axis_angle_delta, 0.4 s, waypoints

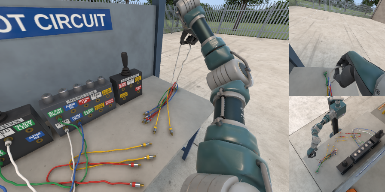R 482 -698 391, 42 -15 -89, -33 -94 0, 0, tips 17 42 107, 19 51 108, 7 45 63, -10 43 56, -22 42 51. Base. Head -42 36. Camera 118 -65 536, 60 -54 -59, -67 -74 0

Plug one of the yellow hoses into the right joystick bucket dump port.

position: -0.3 2.8 0.8; thumb: 0.4 2.0 -1.5; index: 0.5 -1.9 -1.6; middle: 0.0 0.0 0.0; ring: 0.0 0.0 0.0; little: 0.1 -0.1 0.1
base: 0.0 0.1 0.0
